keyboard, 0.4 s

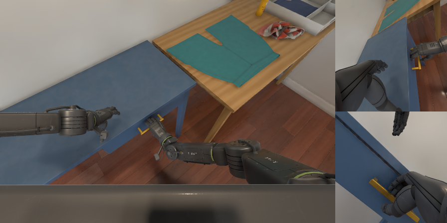R -92 736 331, -42 74 53, -45 -68 58, 32, tips 13 19 104, 17 65 105, 3 62 106, -10 61 102, -23 62 91. L -225 570 256, -3 99 -11, -26 -12 -96, 81, tips 12 25 94, 18 -104 95, 4 -103 96, -11 -104 93, -24 -100 76. Base. Head 0 60. Camera 778, 0 87 50, 100 0 0

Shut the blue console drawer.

R> a2 w2 z4 index 1 -2 0 middle 1 -2 0 L> d1 s1 x1
